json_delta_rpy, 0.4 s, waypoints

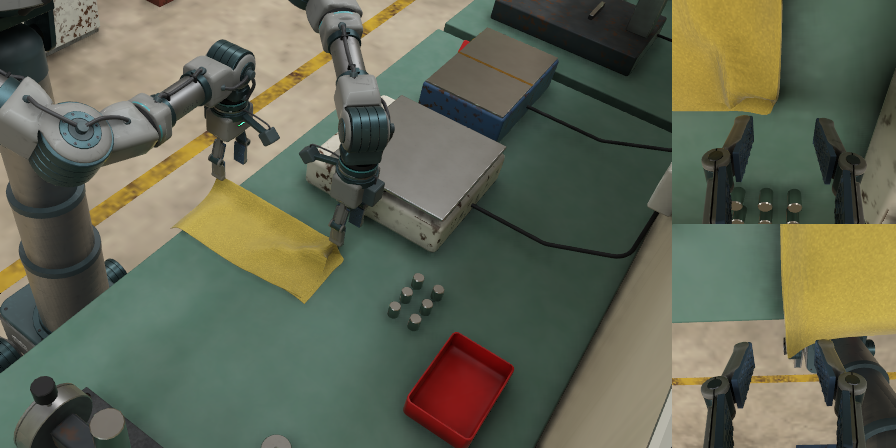R 292 208 62, 0 0 -100, 2 -100 0, 49. L 554 218 65, 0 -1 -100, -2 100 -1, 49. Base. Camera 946 -525 941, -34 61 -72, 81 58 11

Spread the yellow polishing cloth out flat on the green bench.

{"right": {"position": {"x": 0.6, "y": -0.4, "z": 23.2}}, "left": {"position": {"x": -0.2, "y": 0.3, "z": 24.2}, "rotation": {"roll": 0.0, "pitch": 0.2, "yaw": 0.0}}}
